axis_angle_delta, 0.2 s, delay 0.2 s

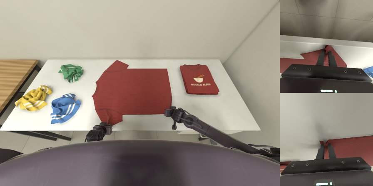R 434 -230 818, 51 -1 -86, 1 100 -1, 13. L 320 233 818, 50 0 -86, 1 100 0, 13. Base. Head 0 58. Camera 121 -1 1584, 53 0 -85, 0 -100 0

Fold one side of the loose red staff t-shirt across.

right position: 0.0 0.4 -0.2; rotation: 0.69 0.72 0.04 0.5; gripper: 0.7
left position: 0.0 0.0 -0.1; gripper: 0.5
base: 0.0 0.0 0.0
head: -0.1 0.0
